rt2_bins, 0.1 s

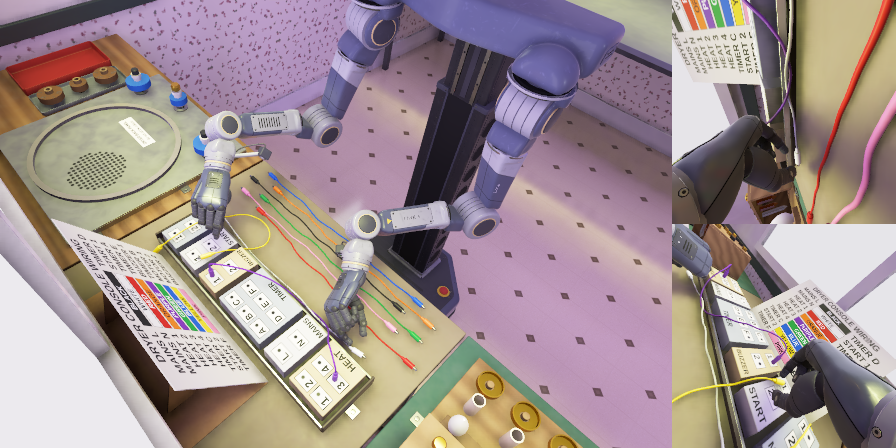R 601 -167 96, 30 19 -93, 66 66 35, 11, tips 15 29 124, 15 65 125, 7 43 74, -10 40 66, -21 39 59. L 527 215 32, 17 80 -57, -98 19 -3, 11, tips 15 -29 125, 15 -65 126, 7 -44 75, -10 -40 66, -21 -39 59. Base. Camera 883 437 920, -47 -41 -78, -71 70 7

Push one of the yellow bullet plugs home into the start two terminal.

0 130 129 128 118 123 130 236 128 128 128 128 128 128 128 128 128 128 128 128 128 128 128 128 128 128 128 128 128 226 128 128 128 128 128 128 128 128 128 128 128 128 128 128 128 128 128 128
